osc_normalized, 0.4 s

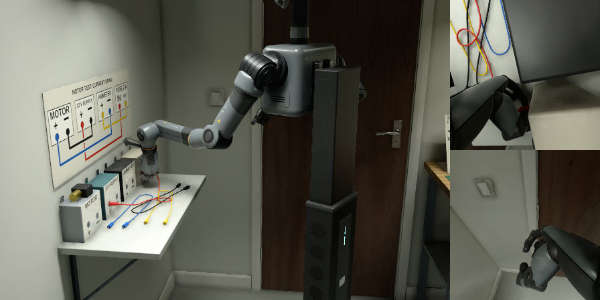R 471 -298 1113, 55 33 -76, 37 -92 -14, 11, tips 18 27 108, 26 65 109, 6 44 75, -13 40 67. L 650 243 966, 64 -48 -61, 55 -27 79, 0, tips 15 -34 107, 25 -55 110, 6 -45 64, -14 -43 56. Base. Camera -852 1542 1611, 61 -75 -27, -78 -63 -1

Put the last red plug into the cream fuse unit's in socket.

[0.000, 0.000, 0.000, 0.000, 0.000, 0.000, 0.77, 0.000, 0.000, 0.000, 0.000, 0.000, 0.000, 0.000, 0.000, 0.000, 0.000, 0.000, 0.000, -0.035, -0.030, 0.000, -0.005, 0.011, 0.002, 0.92, -0.021, 0.067, 0.020, 0.000, -0.065, 0.032, 0.000, 0.000, 0.000, 0.000, 0.000, 0.000, 0.000, 0.000, 0.000]
